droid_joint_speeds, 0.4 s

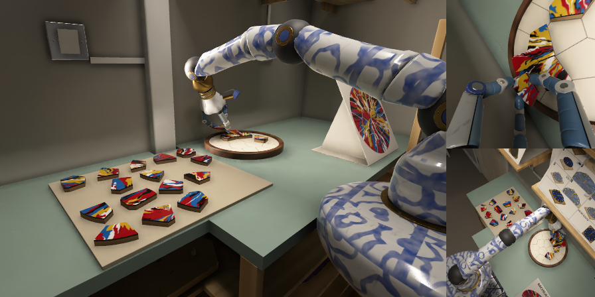R joints 5 65 17 45 -54 72 -84, 730 -126 64, 13 -57 -81, -20 78 -59, 35, tips 0 -22 145, 25 11 146, -25 12 146. Torso joints 522. Base. Camera 28 541 294, 68 -66 -32, -69 -72 1

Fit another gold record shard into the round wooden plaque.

[-0.01, 0.03, -0.01, -0.05, 0.01, 0.03, 0.02, 0.85, 0.000, 0.000, 0.000, 0.000, 0.000, 0.000, 0.000, 0.000, 0.000, 0.000, 0.000, 0.000, 0.000]
